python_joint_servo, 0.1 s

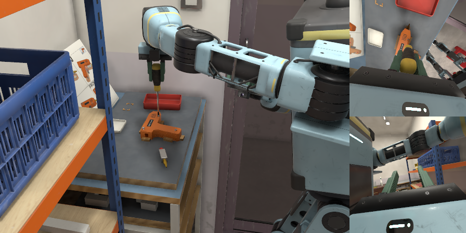R joints 6 19 -30 130 -58 42 -86, 259 10 1135, 6 87 48, 100 -9 3, 52. L joints 104 -6 -91 43 -86 91 -20, 561 -31 1075, 0 -1 -100, -94 -35 0, 29. Torso joints 508. Base. Camera 16 989 1571, 37 -79 -49, -91 -42 0
right.servo_j([0.098, 0.339, -0.517, 2.262, -1.008, 0.727, -1.501])
right.gripper.move(0.052)
left.servo_j([1.814, -0.112, -1.597, 0.755, -1.496, 1.592, -0.343])
left.gripper.move(0.029)
torso.move(0.508)
base.move(0.000, 0.000, 0.000)

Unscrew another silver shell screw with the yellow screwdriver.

right.servo_j([0.102, 0.339, -0.518, 2.262, -1.009, 0.725, -1.498])
left.servo_j([1.813, -0.107, -1.608, 0.777, -1.491, 1.591, 0.162])
left.gripper.move(0.000)
